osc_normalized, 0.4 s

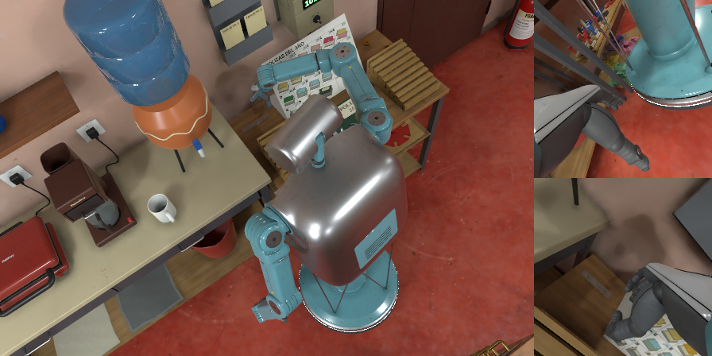R 602 -174 895, -20 2 -98, 97 -14 -20, 26, tips 16 18 107, 16 75 108, 6 44 74. L 104 322 407, -8 12 -99, -57 81 14, 96, tips 15 12 123, 21 -106 124, 4 -106 125. Base. Camera -406 408 2327, 45 -21 -87, -67 -72 -17

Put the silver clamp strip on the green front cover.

[0.375, 0.161, -0.231, -0.028, -0.258, -0.032, 0.55, 0.002, 0.014, -0.002, 0.002, -0.028, -0.004, -0.002, 0.000, 0.006, 0.000, 0.000, 0.000, 0.000, 0.000, 0.000, -1.00, 0.000, 0.000, 0.000, 0.000, 0.000, 0.000, 0.000, 0.000, 0.000, 0.000, 0.000, 0.000]
